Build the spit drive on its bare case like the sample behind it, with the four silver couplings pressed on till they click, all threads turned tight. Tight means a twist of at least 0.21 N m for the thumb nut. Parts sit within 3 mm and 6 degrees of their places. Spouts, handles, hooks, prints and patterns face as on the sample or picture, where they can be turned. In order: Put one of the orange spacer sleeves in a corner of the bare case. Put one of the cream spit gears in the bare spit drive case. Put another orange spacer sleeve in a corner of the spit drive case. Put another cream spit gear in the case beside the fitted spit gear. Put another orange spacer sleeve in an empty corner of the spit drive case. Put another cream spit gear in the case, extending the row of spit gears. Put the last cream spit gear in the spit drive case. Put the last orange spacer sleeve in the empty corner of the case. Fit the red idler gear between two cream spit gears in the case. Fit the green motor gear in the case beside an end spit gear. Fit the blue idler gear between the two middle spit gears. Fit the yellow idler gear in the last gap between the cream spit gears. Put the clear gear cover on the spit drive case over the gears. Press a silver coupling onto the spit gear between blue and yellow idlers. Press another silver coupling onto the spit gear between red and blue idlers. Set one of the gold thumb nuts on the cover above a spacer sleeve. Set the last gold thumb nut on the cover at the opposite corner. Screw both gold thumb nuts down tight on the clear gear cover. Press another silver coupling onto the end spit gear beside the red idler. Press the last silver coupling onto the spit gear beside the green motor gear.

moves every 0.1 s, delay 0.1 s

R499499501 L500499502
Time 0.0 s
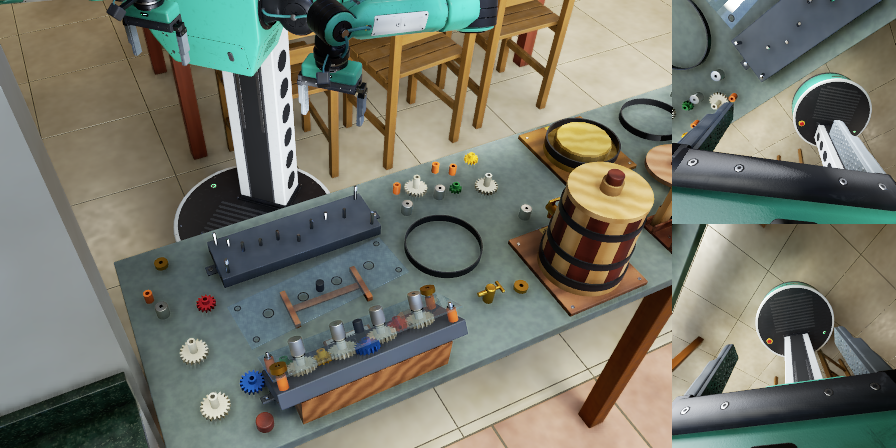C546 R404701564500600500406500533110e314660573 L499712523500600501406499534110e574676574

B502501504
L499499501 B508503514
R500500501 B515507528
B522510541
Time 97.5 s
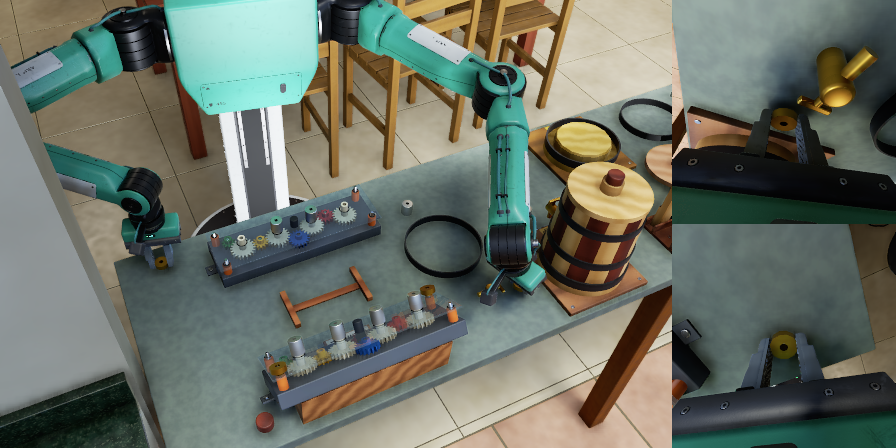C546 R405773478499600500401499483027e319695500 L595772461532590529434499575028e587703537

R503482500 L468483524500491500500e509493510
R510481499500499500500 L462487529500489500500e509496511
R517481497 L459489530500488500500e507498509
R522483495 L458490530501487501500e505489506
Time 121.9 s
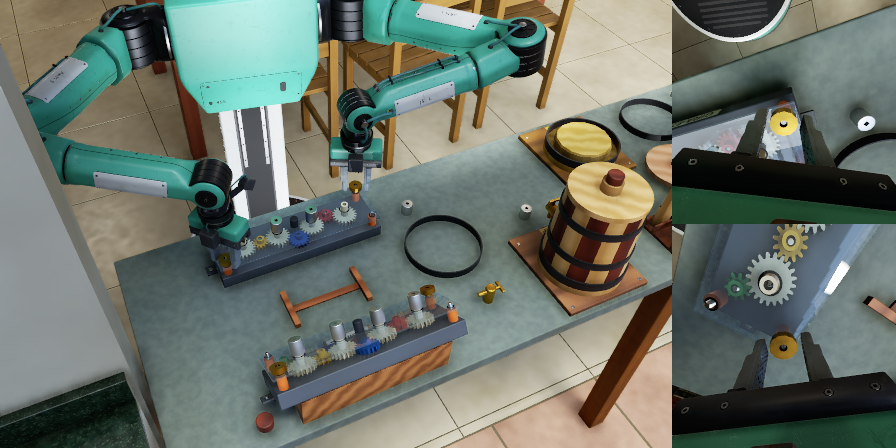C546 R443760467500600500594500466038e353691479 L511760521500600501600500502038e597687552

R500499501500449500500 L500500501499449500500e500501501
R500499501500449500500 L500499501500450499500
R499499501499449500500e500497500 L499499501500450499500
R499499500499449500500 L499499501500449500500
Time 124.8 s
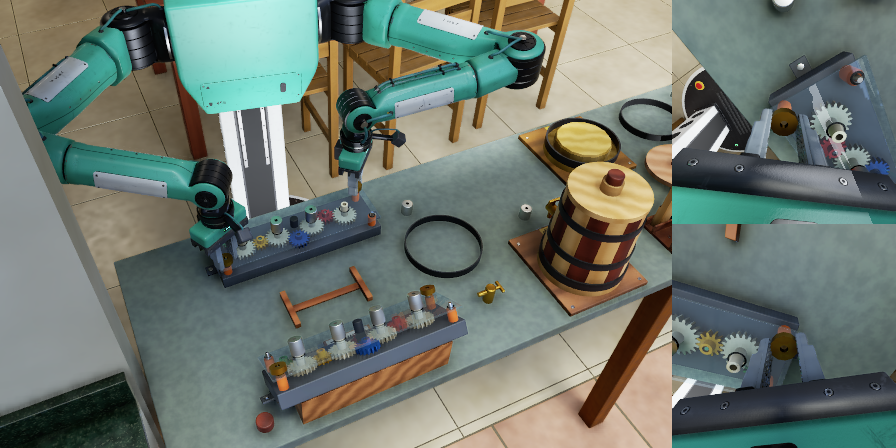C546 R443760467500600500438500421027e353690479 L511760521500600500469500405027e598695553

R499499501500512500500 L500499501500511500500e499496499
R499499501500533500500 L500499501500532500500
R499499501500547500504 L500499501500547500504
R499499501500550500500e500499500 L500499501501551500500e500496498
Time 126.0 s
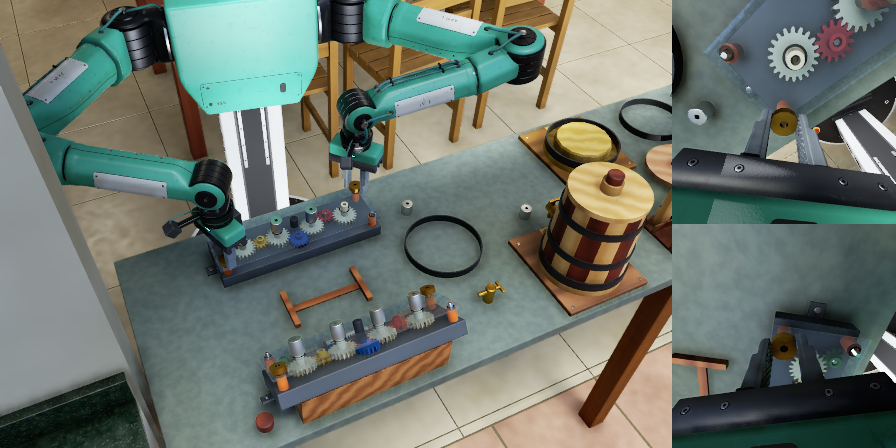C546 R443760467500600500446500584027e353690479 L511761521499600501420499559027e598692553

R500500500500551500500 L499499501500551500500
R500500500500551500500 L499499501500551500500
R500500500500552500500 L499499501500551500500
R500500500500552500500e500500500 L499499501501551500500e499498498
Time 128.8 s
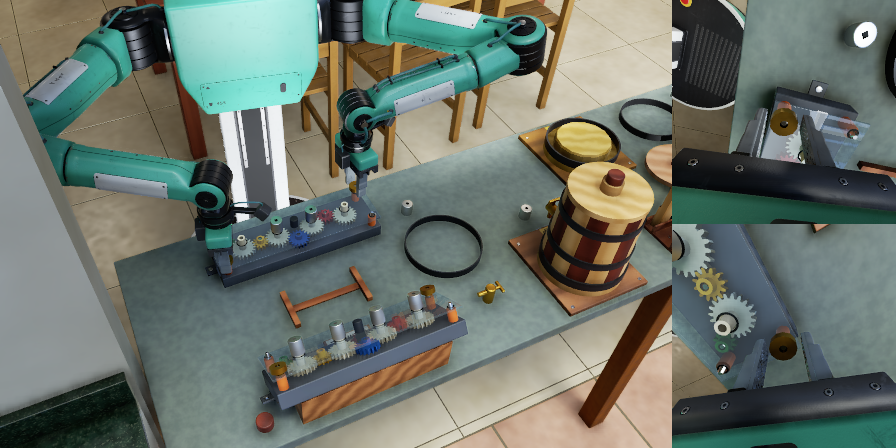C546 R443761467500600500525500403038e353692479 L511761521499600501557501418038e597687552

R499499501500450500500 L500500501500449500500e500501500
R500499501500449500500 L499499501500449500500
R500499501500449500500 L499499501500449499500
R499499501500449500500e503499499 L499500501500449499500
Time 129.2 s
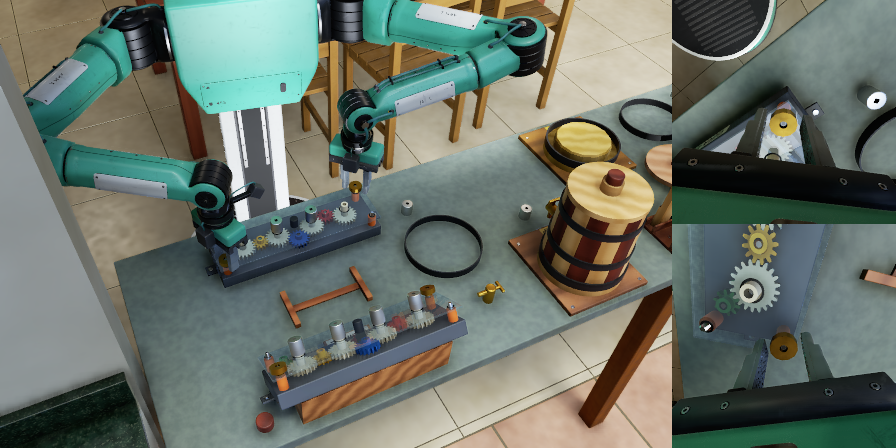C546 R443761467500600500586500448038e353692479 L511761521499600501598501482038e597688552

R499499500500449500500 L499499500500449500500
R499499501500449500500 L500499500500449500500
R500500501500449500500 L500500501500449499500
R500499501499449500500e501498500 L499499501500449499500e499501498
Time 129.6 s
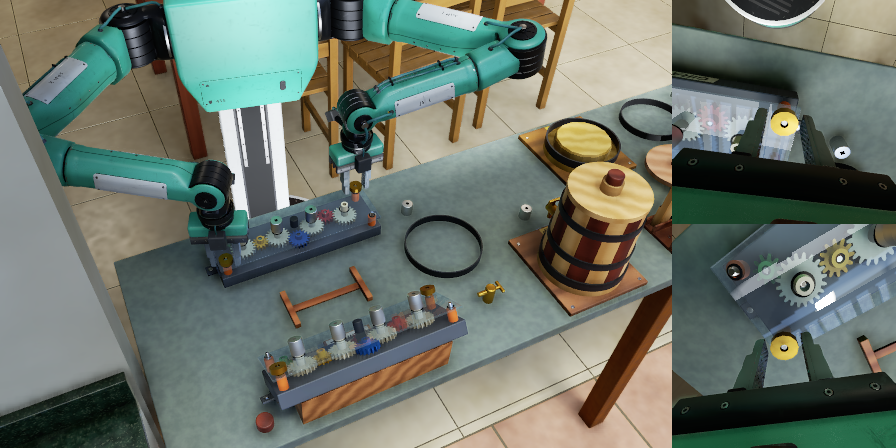C546 R443761467499600500597500524038e353692479 L511761521499600501582500557038e598689552

R499499501499449500500 L499499501499450500500
R499498501500449500500 L499499501499450500500
R500499501500449500500 L500499501500449500500e501502501
R500500501500449500500e500497500 L500499501500449500500
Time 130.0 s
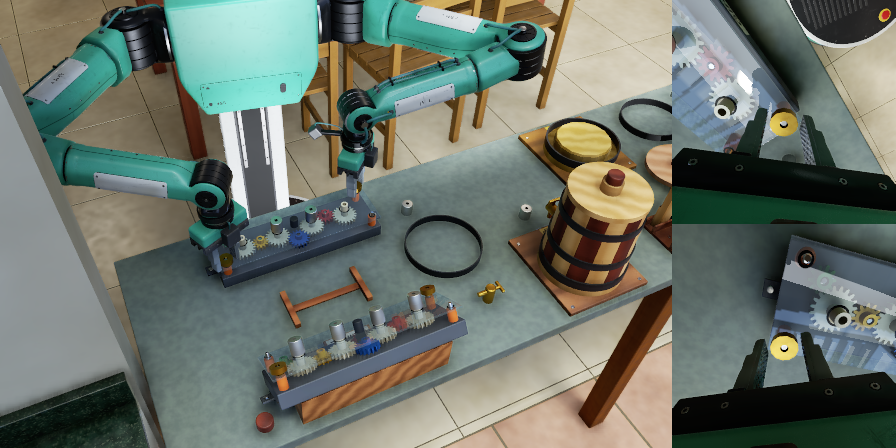C546 R443760467500600500552500586038e353691479 L511761521499600500518500598038e598690553

R499499500500449500500 L499499501500449500500
R499498500500449500500 L499499501500449500500e498503498
R499499501500449500500 L500500501500449499500
R500500501500449500500 L500500501500449500500
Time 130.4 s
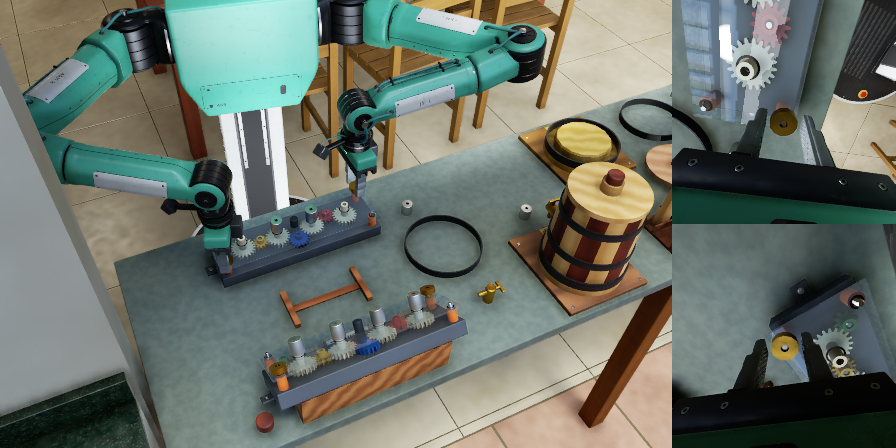C546 R443760467500600500485500599038e353690479 L511761521499600500452499588038e598691553

R500500501500450500500 L499500501500449500500e499502499
R500499501500450500500 L499499501500449500500
R499499501500449500500 L499499500500449500500
R499499501500449500500 L499499501500449500500
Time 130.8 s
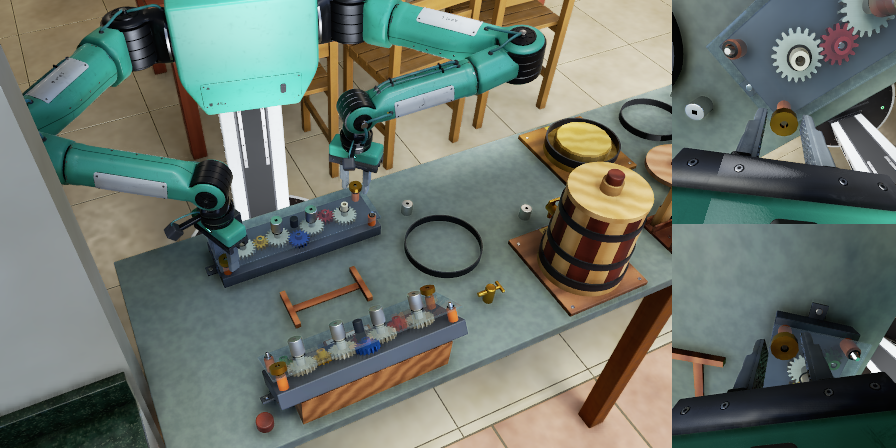C546 R443761467500600500415500552038e353691479 L511761521499600501402499518038e598693553

R499499501500449500500e503497499 L500499501500449500500e500503499
R499499500499449500500 L500499501500449500500
R500499500499449500500 L500500501500449500500
R499500501500449501500 L499500501500449499500e500502498
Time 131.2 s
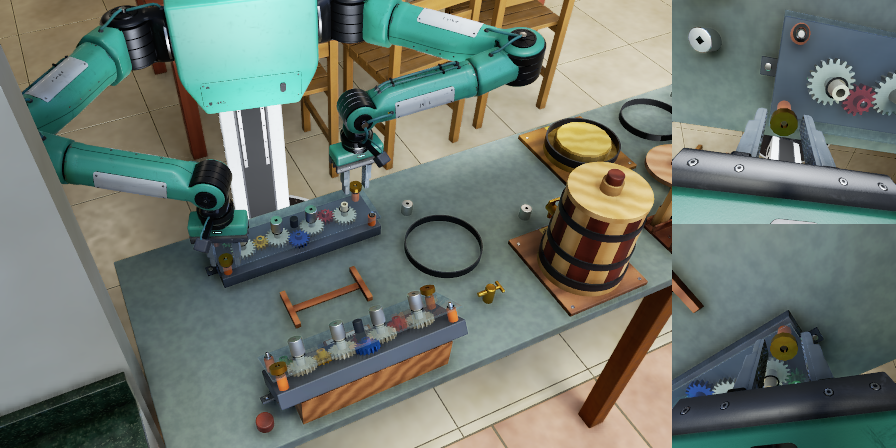C546 R443761467500600500403500476038e353690479 L511761521499600501418500443038e598695553

R499499501500449501500e503500499 L499499501500449499500
R500499501500461500500 L499498501500461500500
R500499501500482500500 L500499501499482500500
R499500501500495500500 L500500501
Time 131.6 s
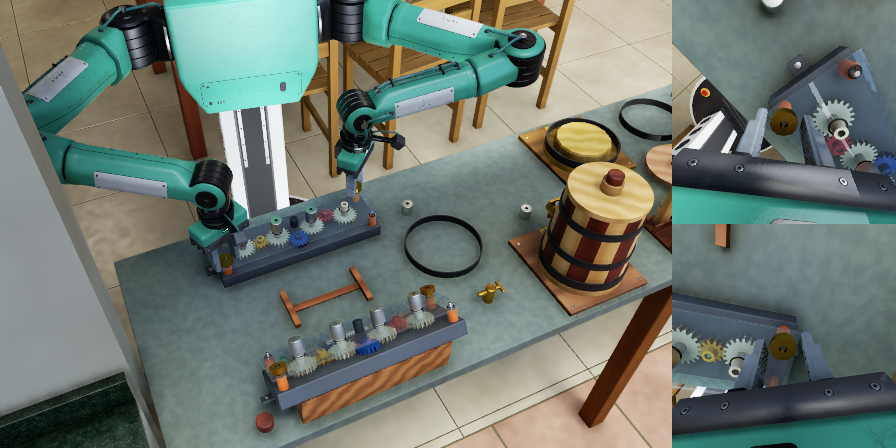C546 R443761467499600500437500423038e353690479 L511761521499600501468501405038e598694553

L499499501500500500500
hold
hold
R500499501500501500482 L500499501500500500482
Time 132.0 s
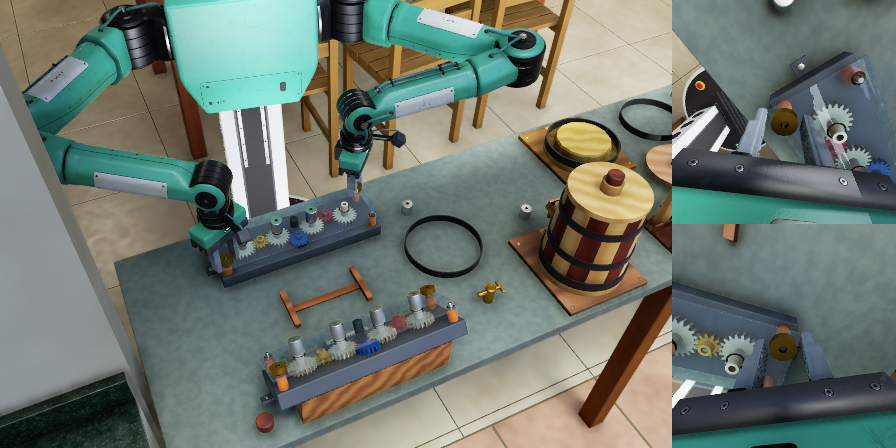C546 R443761467499600500438500422038e353690479 L511761521499600501469501405038e598694553

hold
hold
hold
R499499501500512500500 L499500501500513500500
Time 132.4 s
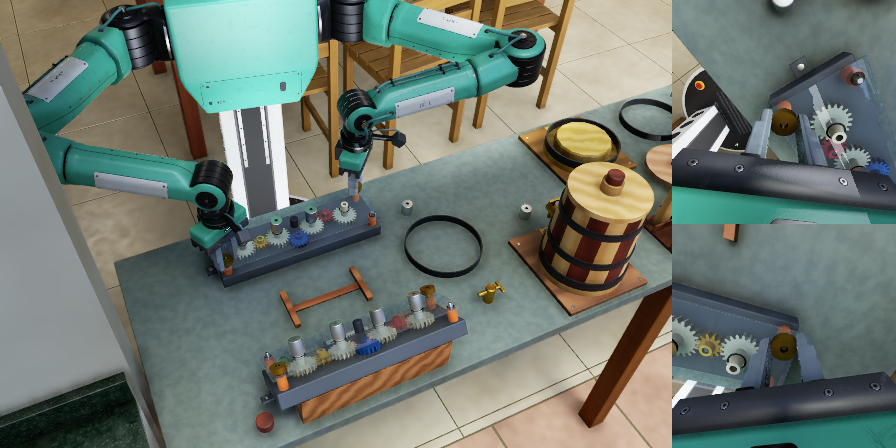C546 R443761467499600500437500422027e353690479 L511761521499600501469500405027e598694553

R499499501500533500504 L499500501500534500500
R499499501500547500500e500499500 L499500501500549500504
R499499501500551500500 L499500501500553500500
R499499501500551500500 L499500501500553500500e499497498
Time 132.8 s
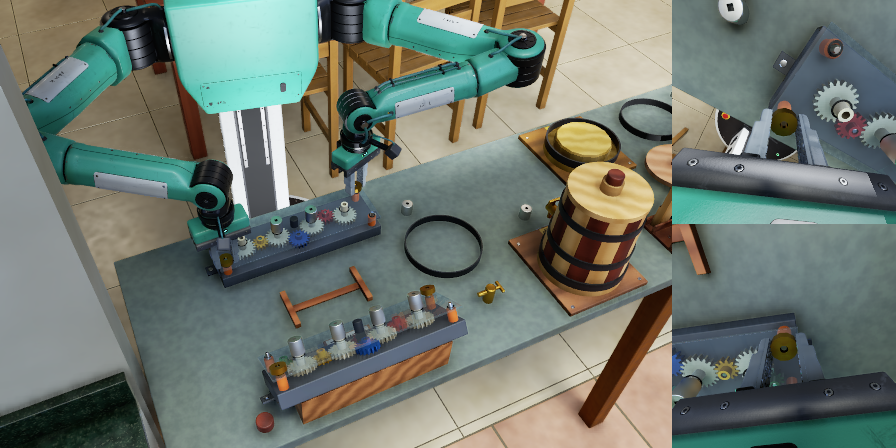C546 R443761467499600500407500464027e353690479 L511761521499600501424500435027e598694553

R499499501500552500500 L499500501500554500500
R499499501500552500500 L499500501500554500500
R500499501500552500500 L500500501500553500500e500497500
R500499501500552500500 L500500501500554500500
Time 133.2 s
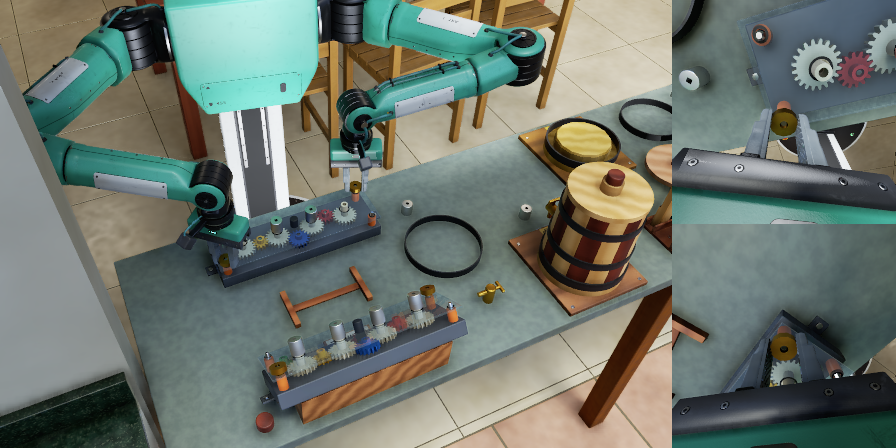C546 R443761467499600500409499542027e353691479 L511761521500600500401499511027e598693553

R500499501500552500500e501498500 L500500501501554500500e500496498
R500499501500552500500 L500500501501553500500
R500499501500551500500 L500500501500553500500
R500499500500551500500 L500500501500554500500e499496499
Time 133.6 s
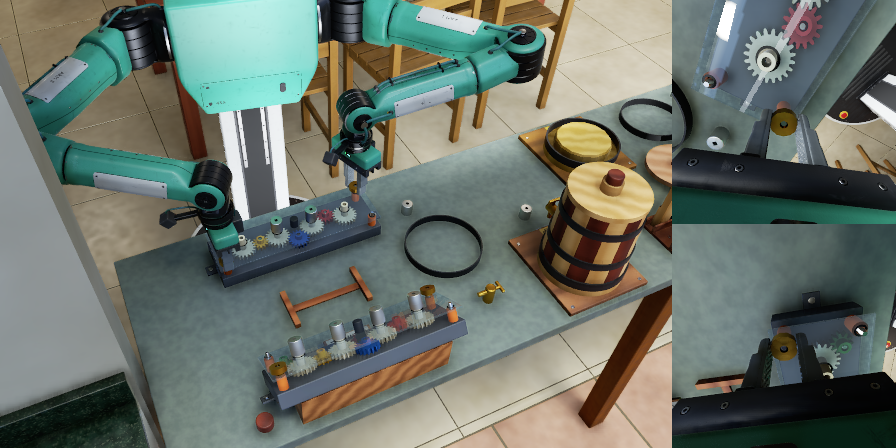C546 R443761467500600500467499594027e353690479 L511761521500600500441500581027e598692553

R500499500500552500500 L500500501501554500500
R500499500500552500500 L500500501501553500500
R500499500500552500500e500497500 L500500501501553500500e499498498
R500499500500552500500 L500500501501554500500
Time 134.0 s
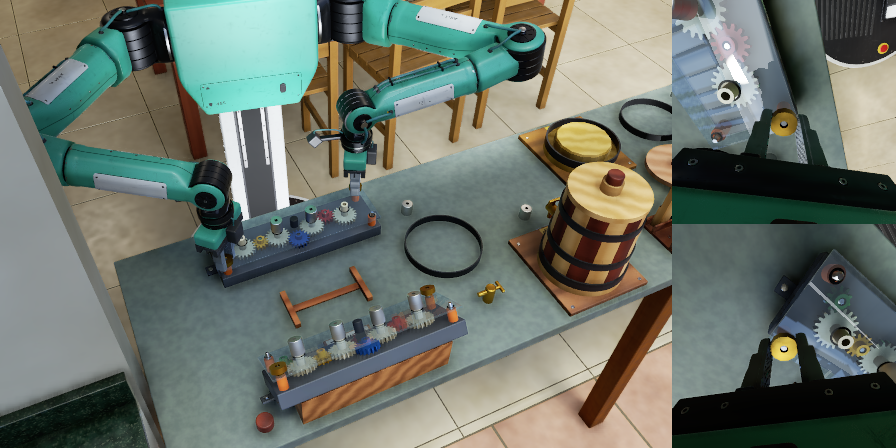C546 R443761467500600500544500590027e353692479 L511761521500600500519500598027e598690553

R500498500500552500500 L500500501501554500500e500497499
R500498500500552500500 L500500501501553500500
R500498500500552500500 L500500501501553500500e499495498
R500498500500541500500 L500500501501554500500
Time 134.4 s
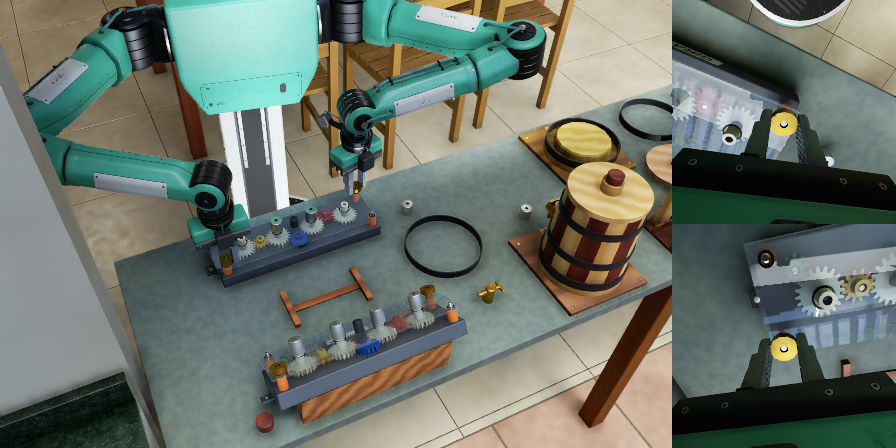C546 R443761467500600500595500532027e353691479 L511761521499600500585500553027e598689553

R499498500499520500500 L500500501500554500500
L500500501500542500500
L500500501500521500500
hold
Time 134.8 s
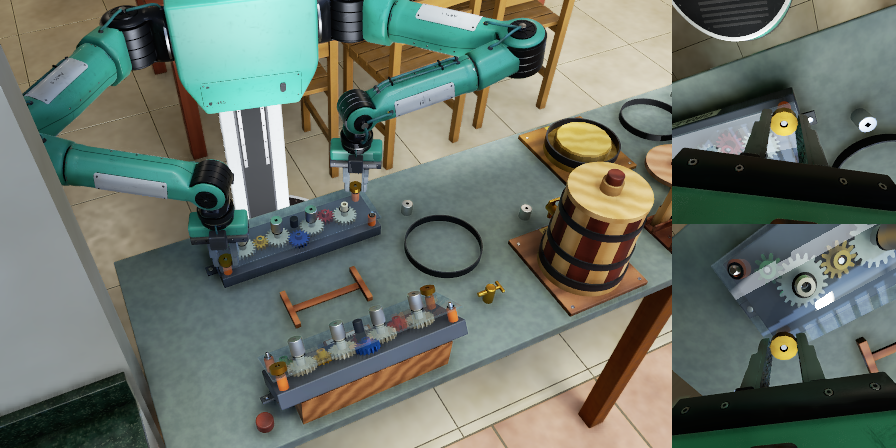C546 R443761467500600500600500507027e353691479 L511761521499600501599501489028e597688552

hold
R500498501500502500515 L500500502500502500515
hold
hold
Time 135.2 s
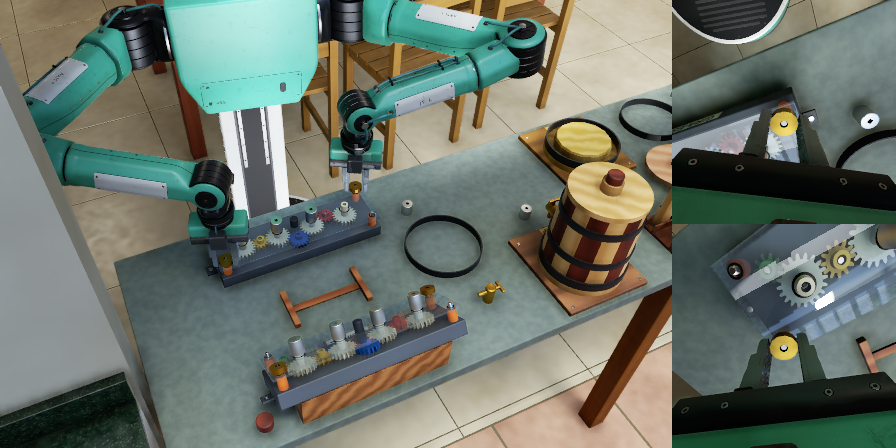C546 R443761467500600500600500506040e353691479 L511761521499600501599501488040e597688552

R499500501
R499500501500497500500 L499499500500497499500
R499500501500478500500 L499499500500479499500e500498498
R499499501500457500500 L499499501500461500500
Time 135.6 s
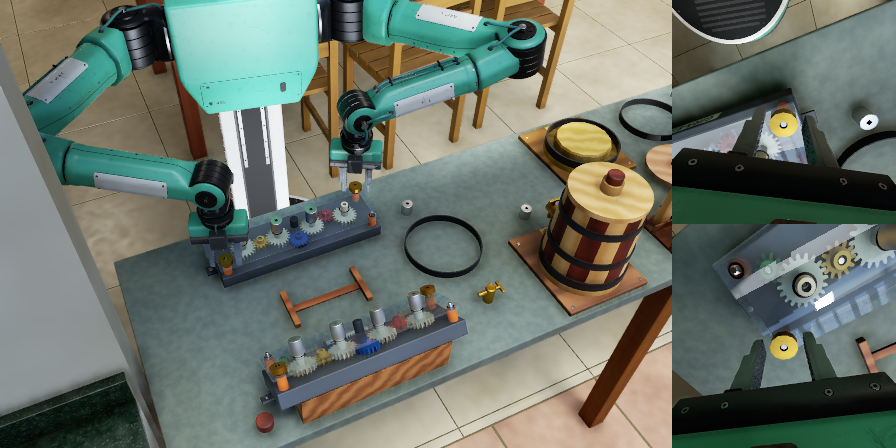C546 R443761467500600500598500520042e353691479 L511761521500600501600500501042e597688552

R500499501500448500500 L499499501500454500500
R500499501500447500500e503499499 L500499501500452500500
R499500501500447500500 L500499501500452499500
R499500501500447500500 L499499501500452499500
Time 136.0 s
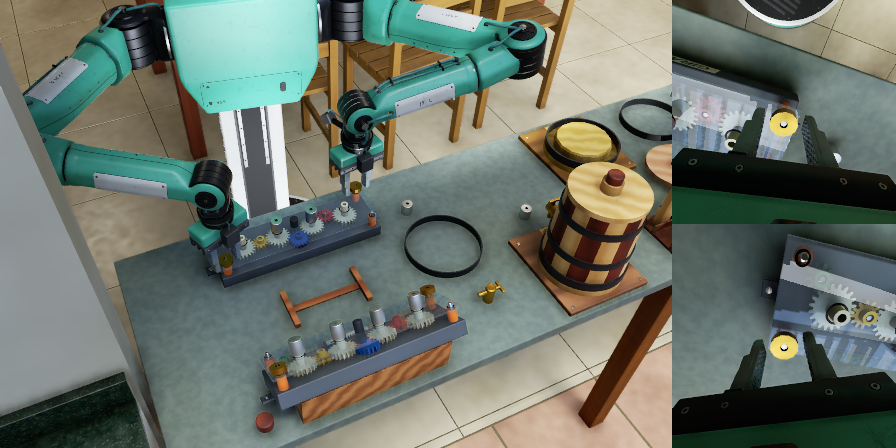C546 R443760467500600500562500579042e353691479 L511761521499600501580500560042e598689552

R499500501500447500500 L499500501500452500500
R500498500500451500500 L500499501499452500500e501501502
R500498501500470500500e503498499 L499499501499452499500
R500498501500490500500 L499499501500452500500
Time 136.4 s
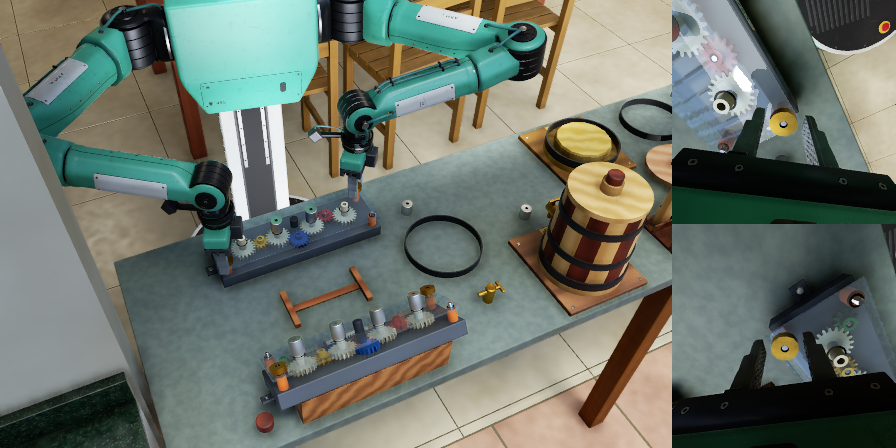C546 R443761467500600500492500600042e353692479 L511761521499600500519500598042e598690553

R499499501 L499499501500452500500
R499501502500500500500 L500500501500452500500
L499499500500452500500
L500499501500455500500
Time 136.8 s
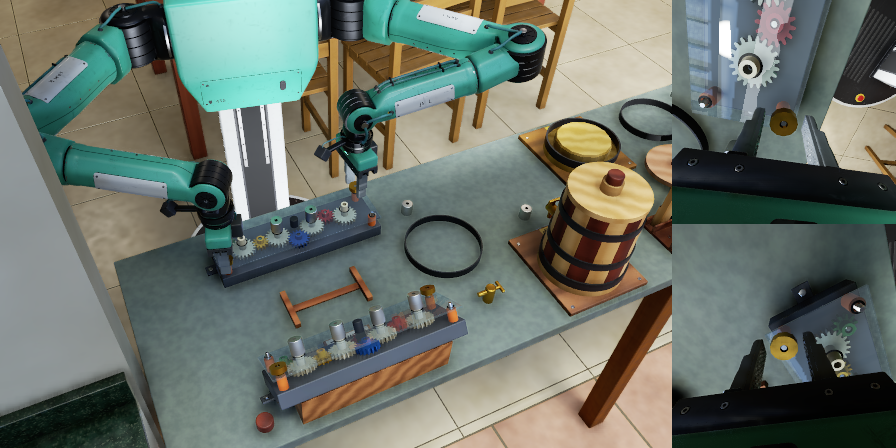C546 R443761467500600500488500599042e353691479 L511761521499600501440499580042e598692553

L500499501500472500500
hold
hold
hold
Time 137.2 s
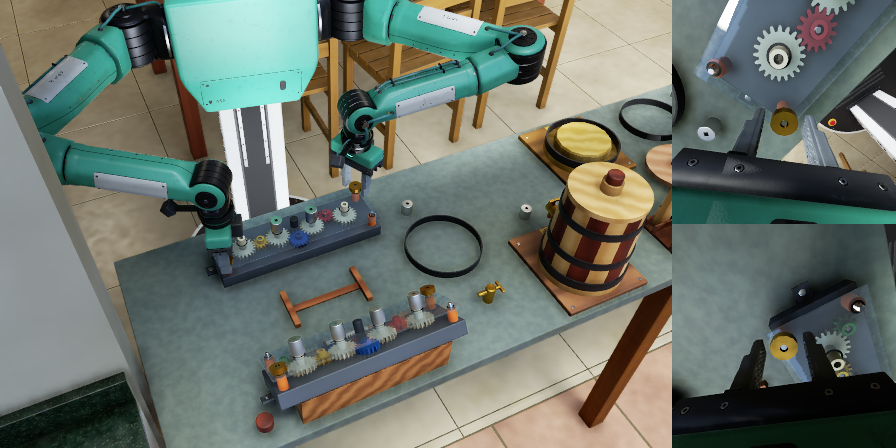C546 R443761467500600500488500599042e353691479 L511761521499600501422499563042e598693553

R499488500500500500496 L499491501500500500497
R502477502 L502482501499499500500
R514473509500498499500 L514481500498496500500
R528474516501495498500 L528484499498492500500
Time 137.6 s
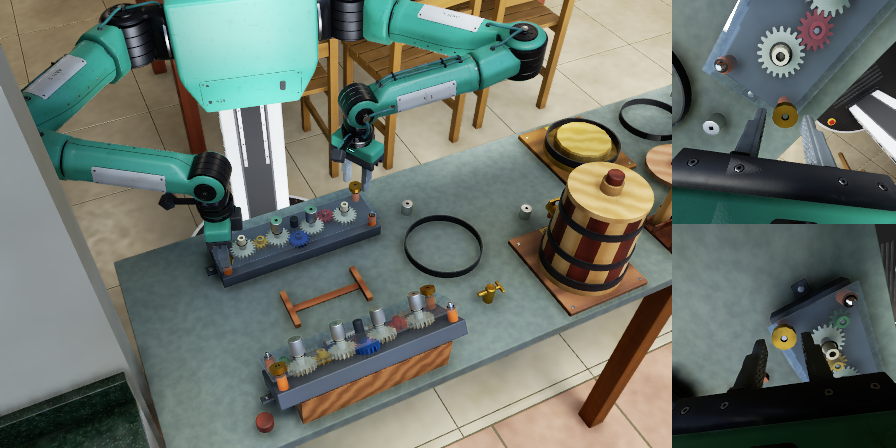C546 R444754467500600500488500599038e353688479 L512756521499600500421499561039e599691554

R540483521501494497500 L538492499498490500500
R546493524501494497500 L543499497497489501500
R548499526502493497500 L544502497496488501500
R548500526502493496500 L544503498496488500500
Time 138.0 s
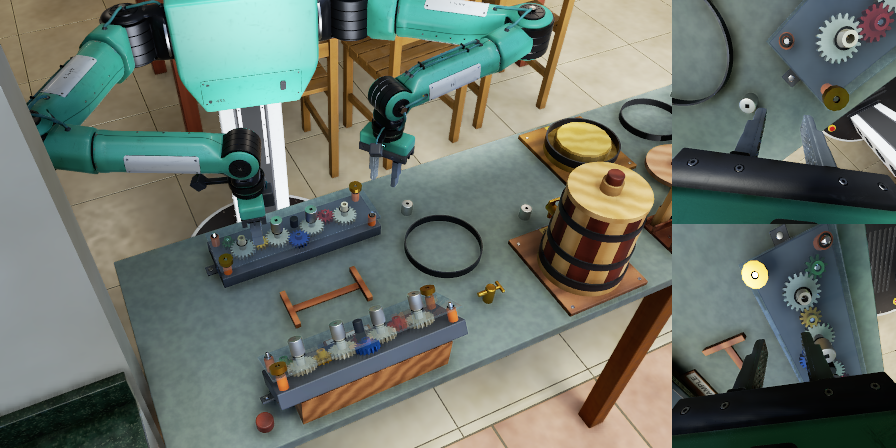C546 R462749476504600502479499598038e366686476 L530754519498600496412501548039e606690573

R547500526501493496500 L544504498496487500500
R546500525501492496500 L543505497495486500500
R546500525502491496500 L543505497495486500500
R546500526502491495500 L543504496495486500500
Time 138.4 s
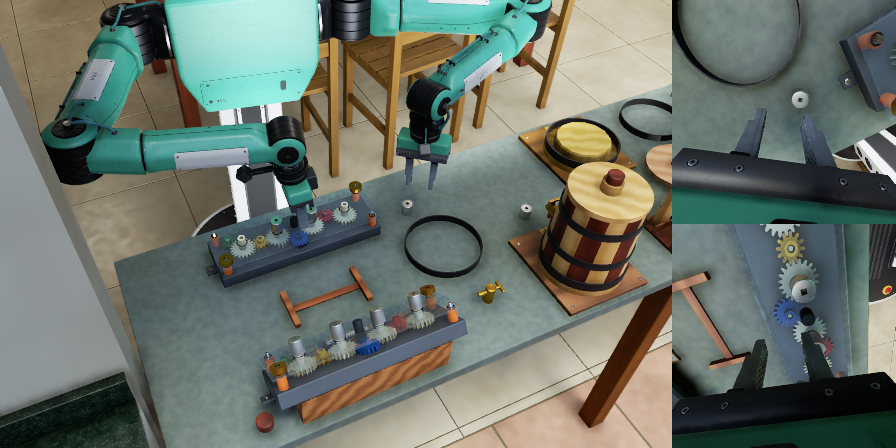C546 R487749489509599506465497594038e390690473 L552757517500599488404503526039e610692598

R546500526502492495500 L544504497496486500500e500507531
R546500525502492496500e544505506 L544503497496486500500e499507528
R547500525502491496500e544503508 L543503497495485500500e498504524
R547499526502491495500 L543503497495485500500e498500521
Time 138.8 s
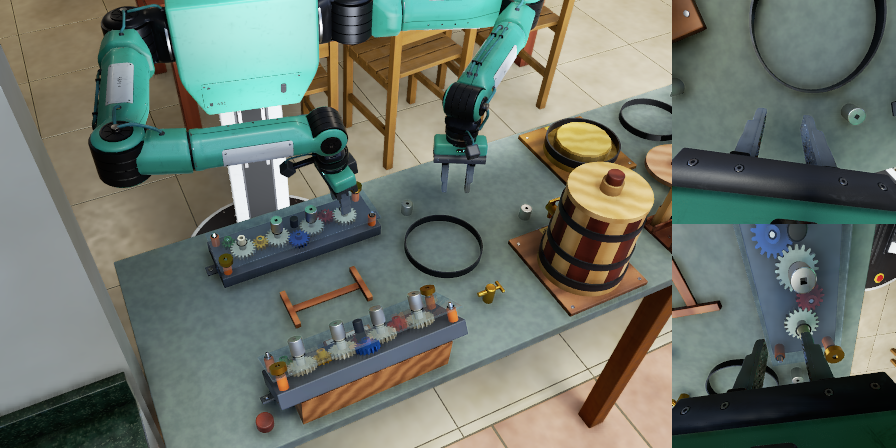C546 R505749498513599510455497589038e405692475 L570758516502598483400503507039e609694608

R546500526502492495500 L543504497495486500500
R546501525502493495500 L544504497495487500500
R545506525502493496500 L544504498496487500500
R542512524501492496500 L543505498496487500500
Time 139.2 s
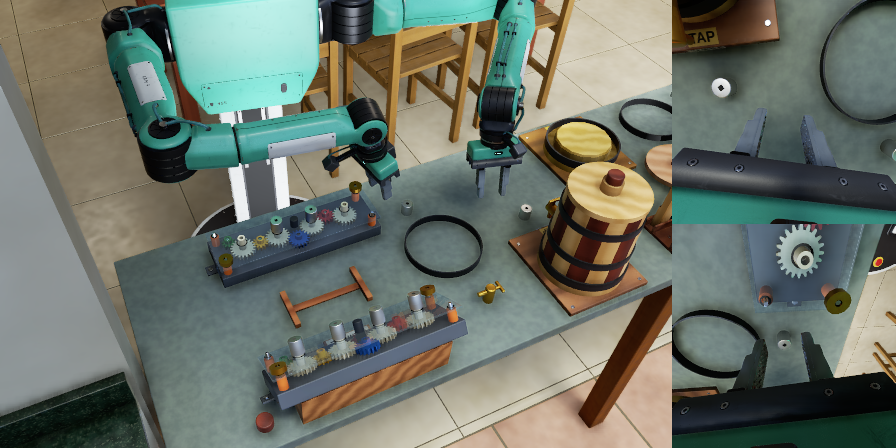C546 R527750509518597516444497583038e424695480 L590761514506597477401502485039e608694617

R533523519501493496500 L540506498496488500500
R523532513501494496500 L534508498497489500500
R512530507501494496500 L523509498497490500500
R503522503501495497500 L513509499497492500500
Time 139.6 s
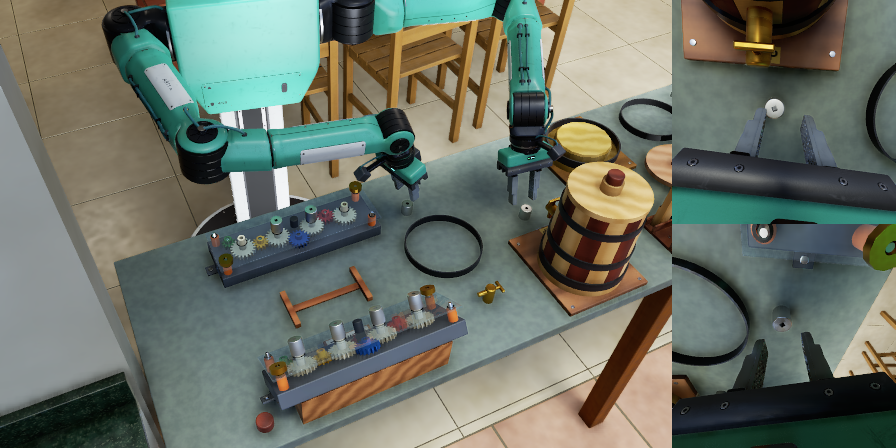C546 R541763516521596520434499575038e439705488 L608765513510596473406500466039e608694620

R499511501 L505505500
hold
hold
L499498501500499500500
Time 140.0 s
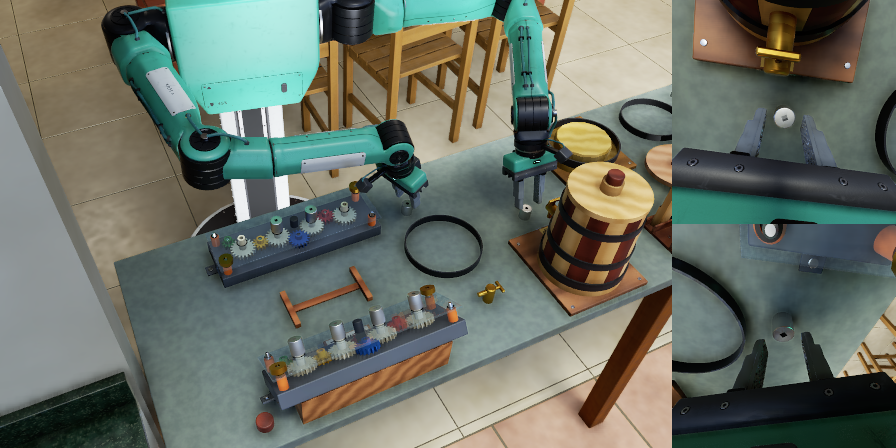C546 R541766516522595521433499574038e438707488 L610767513511595472407499463039e608694620

hold
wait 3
L498498500
hold
hold
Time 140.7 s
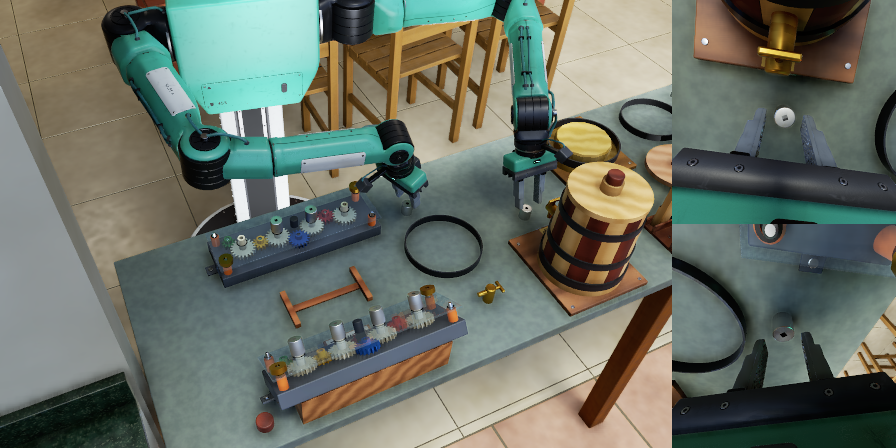C546 R541766516522595521433499574038e438707488 L610767513511595472408499462039e608694620

hold
R499506501 L499506500
R499514501500499499500 L499513499
R499517501 L499515500500500499500
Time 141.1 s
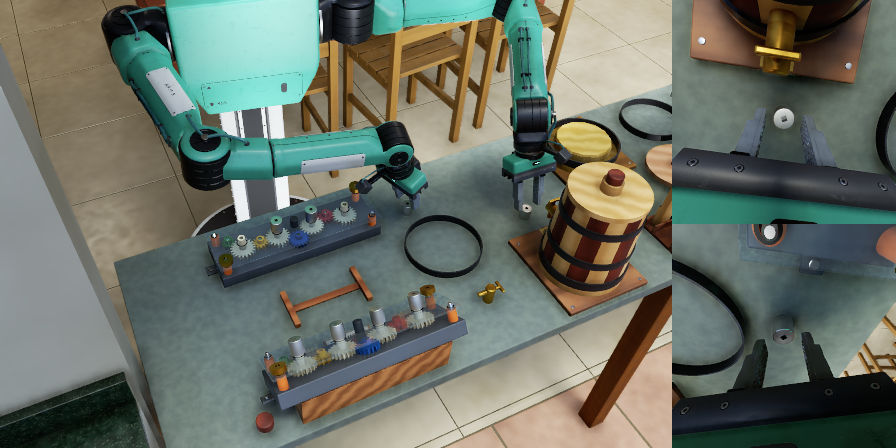C546 R541768517522595521433499574038e438707488 L610769512511595472407499462039e608695619

R499514500 L499513501
R499507501 L498507501
L499501501
L499499501
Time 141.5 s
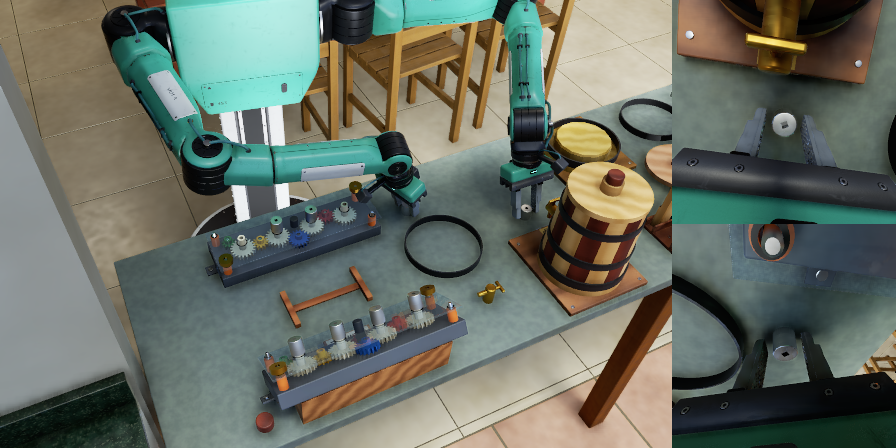C546 R541774517523595522432500573038e438711489 L610774512511595472407500462039e608695618

R499499500
R499499500500500500461 L499499501500500500460
hold
R499499501
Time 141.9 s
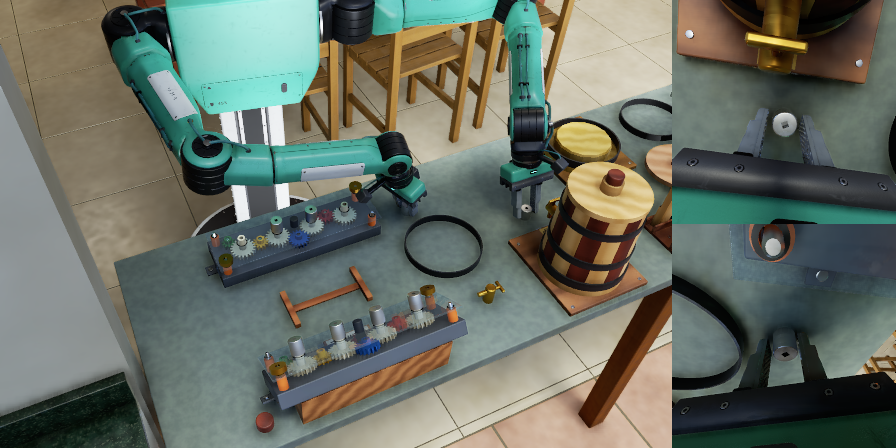C546 R541774516523595522432499573024e438711489 L610774512511595472408500462025e608695618

hold
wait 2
R499497501 L498497500
R499489501 L496490500500501500500
R499478501 L491483500499502500500
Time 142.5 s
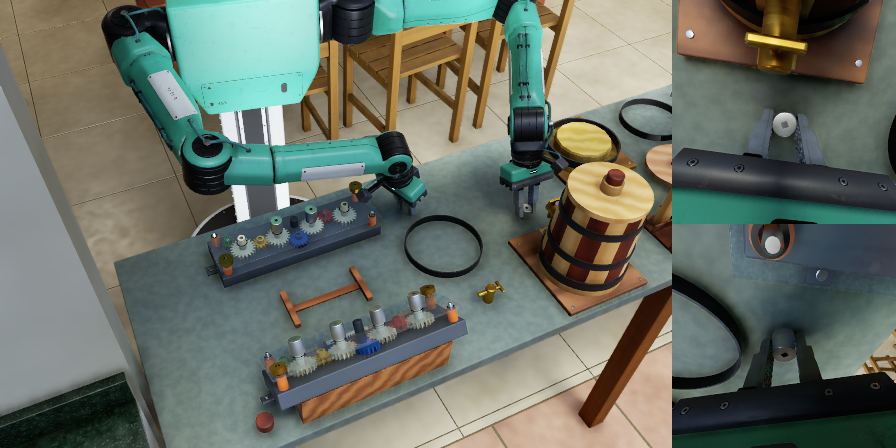C546 R542772517523595522432499573024e438710489 L609773512511595472407500463024e608695618

R497465500499499500500 L478481500499503500500
R493457499500498500500 L465482499500503500500
R482459494500495500500 L457486497500504500500
R468468488500493500500 L454489496500505500500
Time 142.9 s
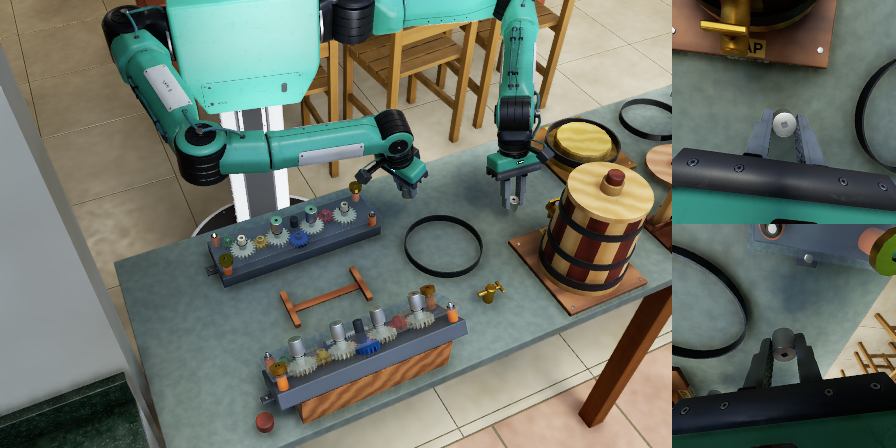C546 R540757516522595522430500572024e437703487 L598766512510595471406500466024e608695619

R458479485500492500500 L452490497500505500500
R454487483501490500500 L452491498500505500500
R452492483501489501500 L453491498500506500500
R451495483500489501500 L453491497501506500500
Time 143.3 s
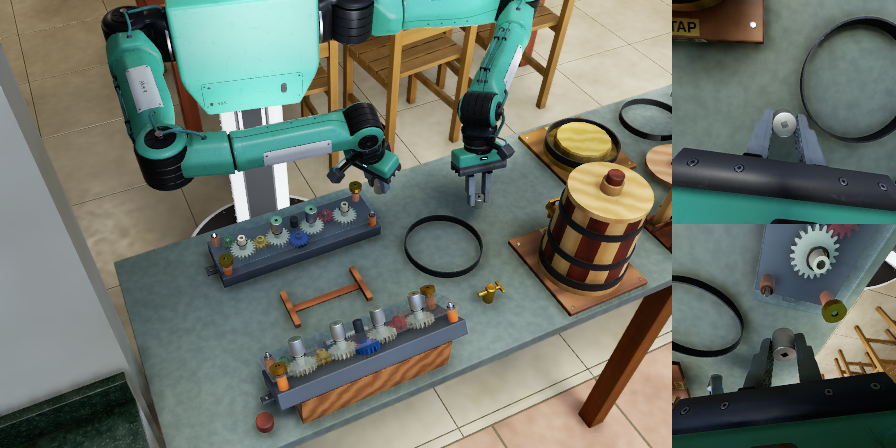C546 R519749508519595525420500560024e417699478 L575762510508595470403500475024e609695611

R452496482500488500500 L453491497501506500500
R451495482500488500500 L453491497500506500500
R451495482500488501500e478501495 L452491498500506501500e501491467
R451495482500487501500e461501496 L453491498500506500500
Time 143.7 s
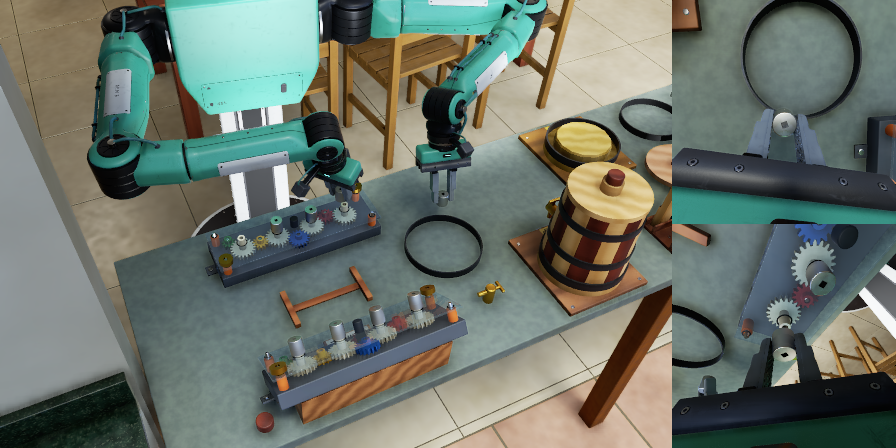C546 R497747500513595528410500544024e399699474 L555758509504595470401499484024e610695599

R451495482501488500500e457499497 L452490497500506500500
R450496481500488500500e458498499 L451491498500506500500
R451496482500488500500 L452492498500506500500
R452494482500488500500 L453490497500506500500
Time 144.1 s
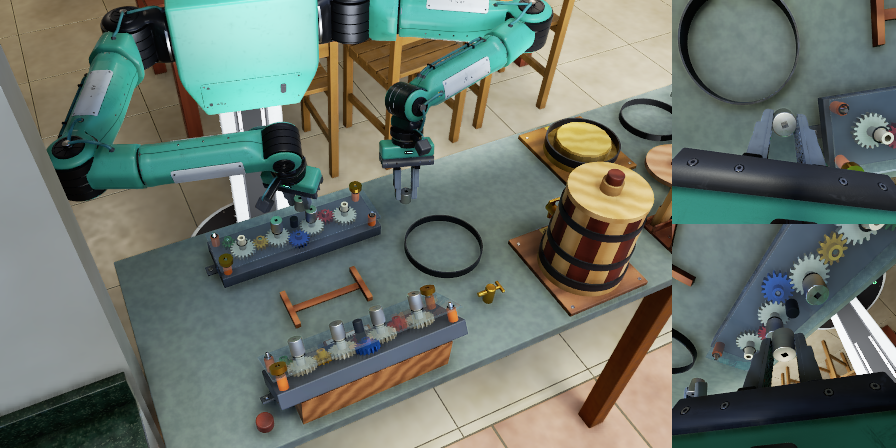C546 R476745492509595530404500527024e379699474 L533755507502595469400500493024e607692579

R452497482500488501500 L453492498500506500500
R453500482500489501500 L453492498500505500500
R457509484500490500500 L456494498500505500500
R464518487500491500500 L461498498500505500500e479497457
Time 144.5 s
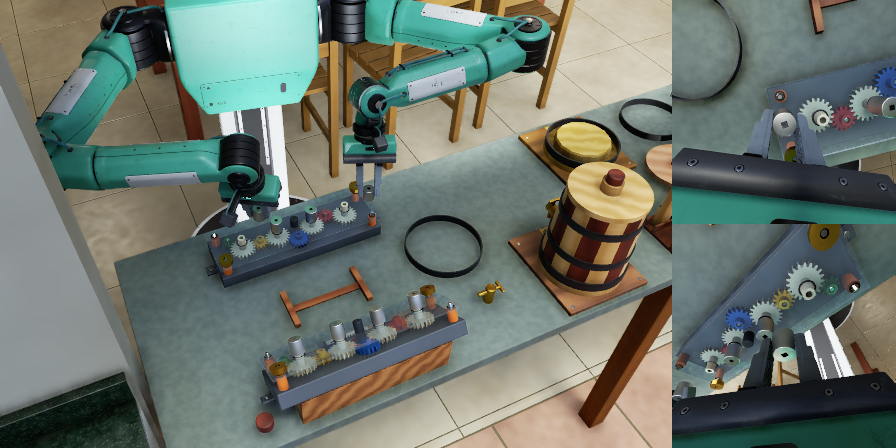C546 R455746484503595531400500510024e362700477 L513752506499595470400500501024e600691557

R478521493500491501500 L472503498500504501500e485498471
R491518498500493501500 L483506499499503501500
R499510500499496500500 L493505501499502500500
L498501502500501500500
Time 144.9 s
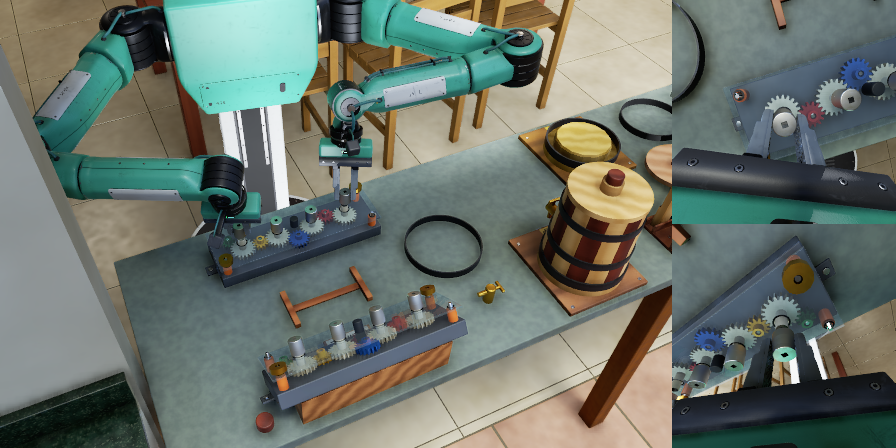C546 R449753482499595532400499500024e359703478 L504754506497595469400499506024e595691549

R499499501500500500500
R499499501
hold
hold
R500499501 L500500501
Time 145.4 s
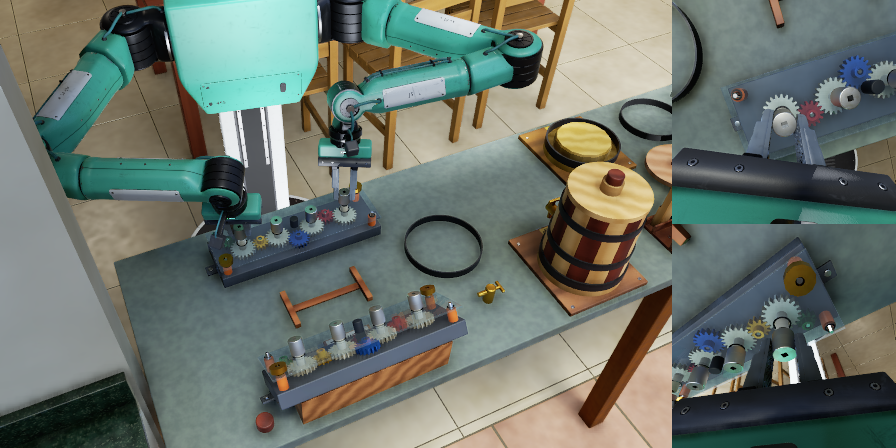C546 R449754482499595531400499499024e359703478 L504754506497595469400499506024e595691548

L501500501
R500499501
hold
hold
hold
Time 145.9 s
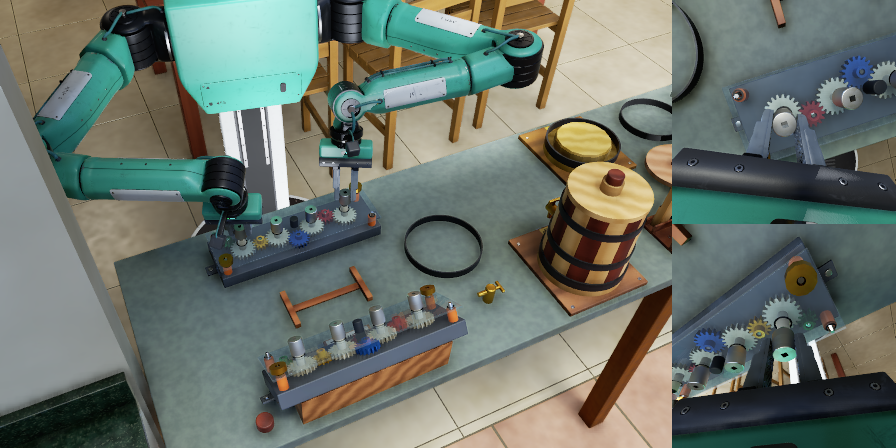C546 R450754482499595531400499499024e359703478 L505754506497595469400499506024e595692548

R499501501500498500500 L499502500
R499504501500497500500 L498505500
R499505501 L498505500500501500500
R500504501 L499504500
